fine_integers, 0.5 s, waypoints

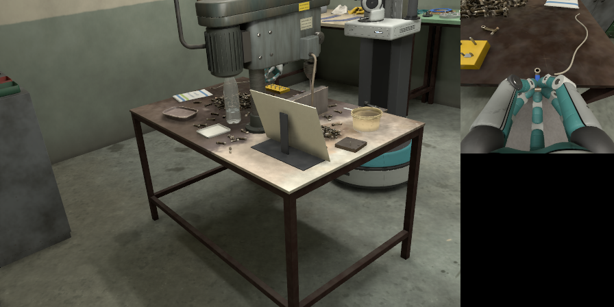R 580 -365 4, 86 0 -51, -41 -59 -69, 6, tips 0 -13 146, 14 -4 146, 8 9 146, -5 7 147, -10 -4 146. Base. Camera 2238 1587 728, -51 -75 -42, -79 60 -9
58035,-36498,444,-21454,10785,-12125,647,0,-1252,14556,1371,-409,14601,792,939,14630,-483,748,14676,-965,-407,14633,0,0,0

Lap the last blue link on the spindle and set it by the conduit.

57861,-36492,2387,-21488,10811,-12066,0,0,-75,13877,-527,92,13402,-604,-563,13428,680,-972,13202,838,390,13432,1,-2,1
